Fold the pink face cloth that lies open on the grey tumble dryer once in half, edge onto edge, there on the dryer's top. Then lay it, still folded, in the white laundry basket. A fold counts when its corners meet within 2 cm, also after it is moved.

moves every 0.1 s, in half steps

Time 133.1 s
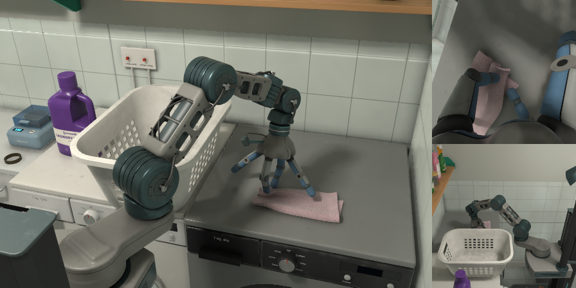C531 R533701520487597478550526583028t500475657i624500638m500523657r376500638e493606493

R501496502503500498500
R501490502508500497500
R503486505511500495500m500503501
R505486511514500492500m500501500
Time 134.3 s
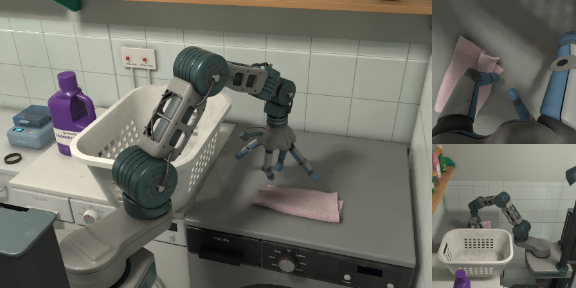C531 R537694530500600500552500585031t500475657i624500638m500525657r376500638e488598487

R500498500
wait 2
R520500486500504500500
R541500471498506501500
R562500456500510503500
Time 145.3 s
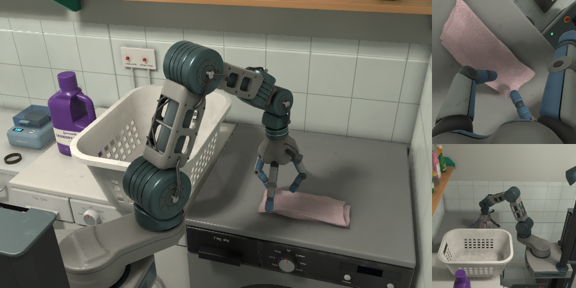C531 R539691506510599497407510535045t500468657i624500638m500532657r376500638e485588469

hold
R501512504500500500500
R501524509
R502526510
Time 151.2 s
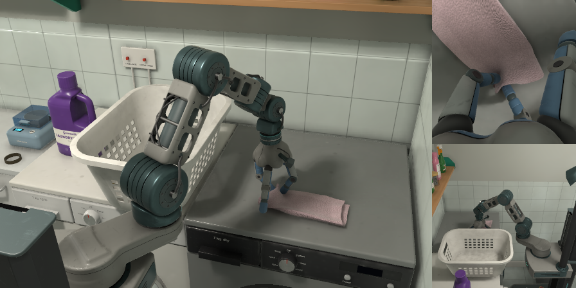C531 R536702519510599496407511535011t500477657i624500638m500507658r376500638e489595481

Rt500510496i498500501m500485491r502500502
Rt500521490i496500504m500471478r506500505
Rt500528484i493500506m500463467r507500506
Ri493500505m500465469r507500506
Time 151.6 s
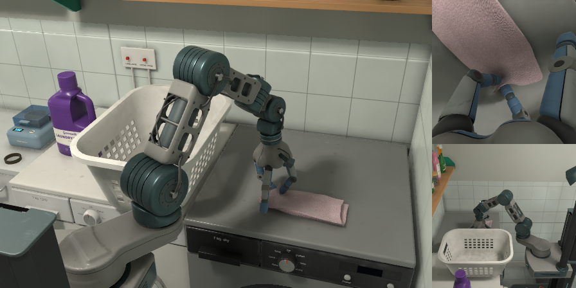C531 R537702519510599496407511535002t500480656i621500641m500502656r380500642e489595481

Ri493500505r507500505
Ri493500505r507500505
Ri493500505r507500505
R498502501t500523487i493500505m500468472r507500505
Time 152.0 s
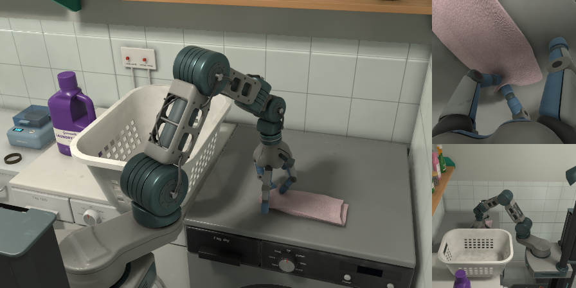C531 R537702519510599496407511535002t500480656i613500647m500502656r388500647e489595481

R502488499t500520489i493500505m500471476r507500505
R505472497t500518491i493500504m500474480r506500504
R508460497t500516492i493500504m500476482r502500501
R508456497t500515493i494500503m500478484r499500499
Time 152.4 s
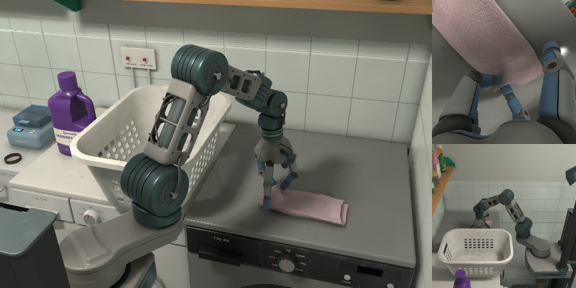C531 R537697519510599496407511535002t500481656i604500653m500502656r395500653e488593479

R508460497t500514493i494500503m500479484r499500499
R508466497i495500502m500480485r502500501
R503482498t500513494m500480486r504500502
hold
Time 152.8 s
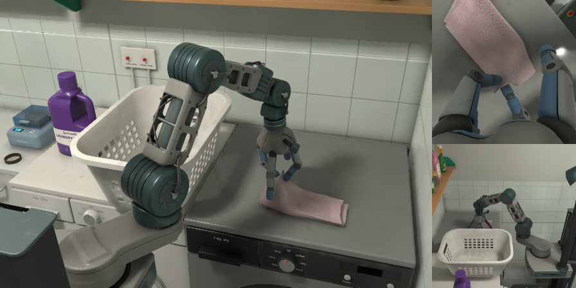C531 R539690518510599496407510535002t500481656i598500655m500502656r396500653e486592477

R500500500m500481487r503500502
Rr503500502
Rt500512494
Rr500500499
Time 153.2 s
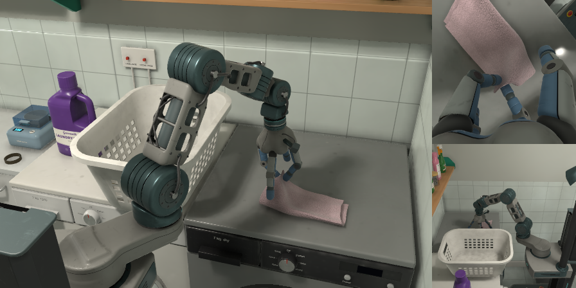C531 R539690518510599496407510535002t500481656i597500656m500502656r400500655e486592477

hold
R504510499502500506500r499500499
R509520499505500511500r503500501
R513524498506500513500r504500502
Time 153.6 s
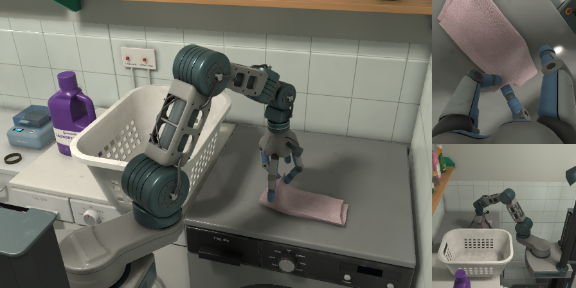C531 R539693518506600498407506535002t500481656i597500656m500502656r399500654e489593477

R512522496505500511500
R506514498503500508500
hold
hold
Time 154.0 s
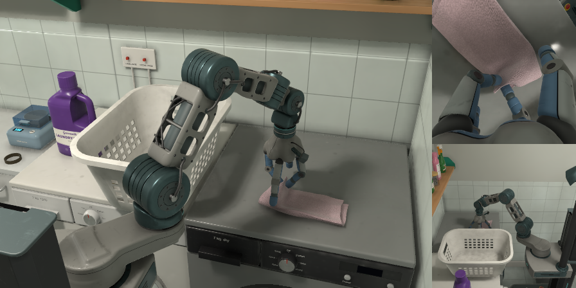C531 R541696518500600500406500535002t500481656i597500656m500502656r403500656e493595476

Rm500481487
hold
Rm500482488
R494498502t500505497i507500497m500494493r493500496
R490496502t500493500i515500492m500516500r483500490
R489496505t500485502i520500488m500528501r482500489
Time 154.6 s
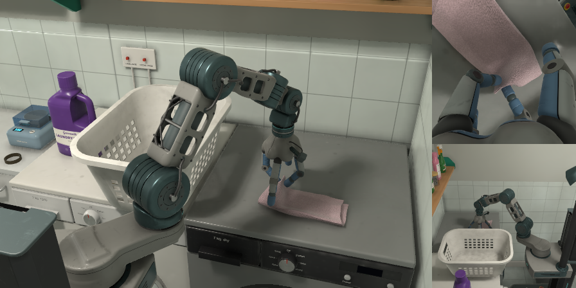C531 R540695518500600500406500535011t500478655i606500651m500509655r393500651e493595476

R489496505t500483503i518500488m500533502r484500490
R488498504t500489501i514500489m500523501r489500491
R488500504t500496500m500511500r490500492
R491500504m500503500
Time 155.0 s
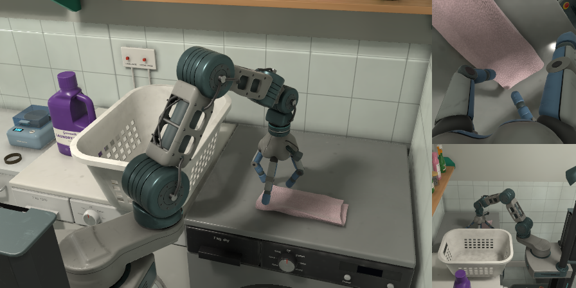C531 R537695519500600500406500535052t500464657i623500640m500536657r378500640e491594476

R491500504i502500498
R492500503
R494500502
R497500502
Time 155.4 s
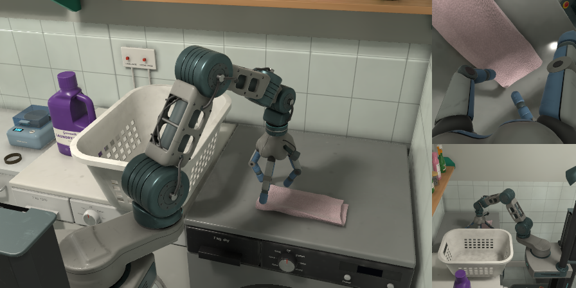C531 R536695520500600500406500535052t500464657i624500639m500536657r376500638e490594477

R497500502
hold
hold
hold
R516498491
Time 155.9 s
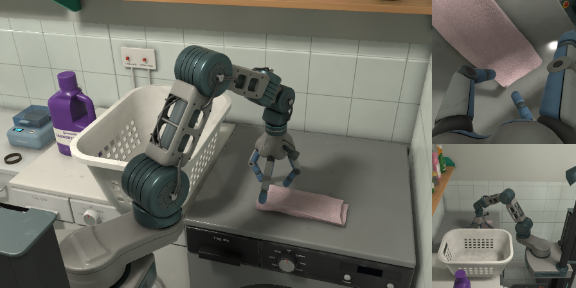C531 R535695520500600500406500535053t500464657i624500638m500536657r376500638e490594477

R532498483500498500500
R538498481
R533498484
R518498490
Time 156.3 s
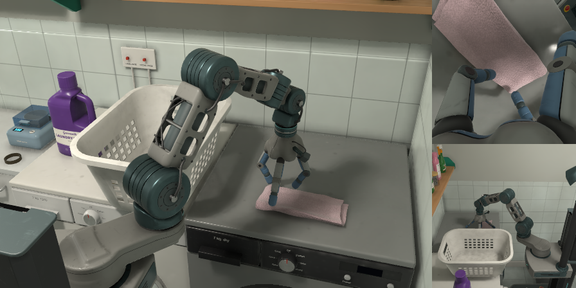C531 R542694516500600500406500534053t500464657i624500638m500536657r376500638e494595475

hold
hold
hold
hold
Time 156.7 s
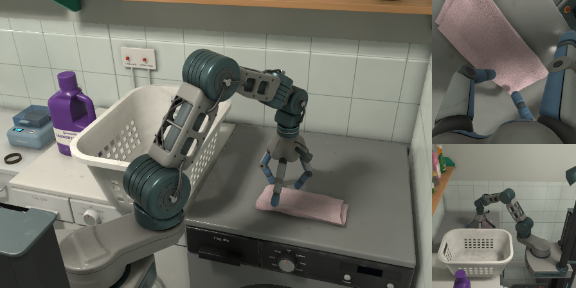C531 R543694516500600500406500534053t500464657i624500638m500536657r376500638e494595475

R500514503500502500500
R500528503
R500530503500502500500
R498524501500502500500
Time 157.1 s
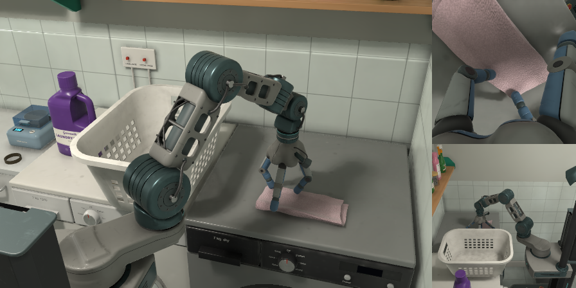C531 R543699516500600500407500536053t500464657i624500638m500536657r376500638e495597476

R497518500
R500516500
R500510500
hold
